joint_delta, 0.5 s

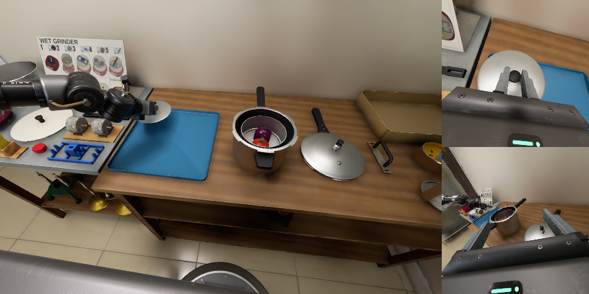R joints -14 55 59 134 -59 23 -88, 403 -392 272, 71 69 -10, 69 -72 -9, 110. L joints 101 54 -117 107 -32 -37 -53, 670 361 81, 79 -1 -61, -2 -100 0, 24. Torso joints 608. Base. Head 8 49. Camera 127 10 520, 65 9 -76, 13 -99 0

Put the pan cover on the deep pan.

R622463489499377496503460 L507499503502490504505476 T499 B500500500
